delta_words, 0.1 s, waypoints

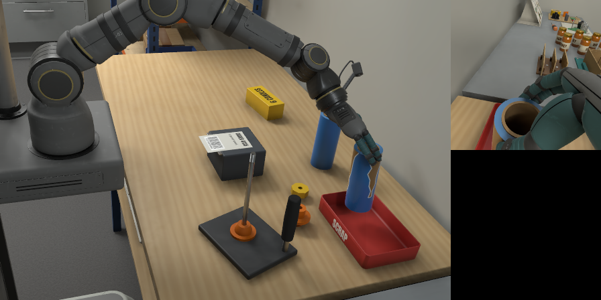R 336 518 846, 60 80 6, 10 0 -99, 49, tips 13 6 105, 20 67 105, 6 70 105. Base. Camera 707, 4 54 84, 100 -8 0

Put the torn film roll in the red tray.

R right 2 down 10 away 1 tipaway 0 close 14t501519498i499491499m500489498 B501500500
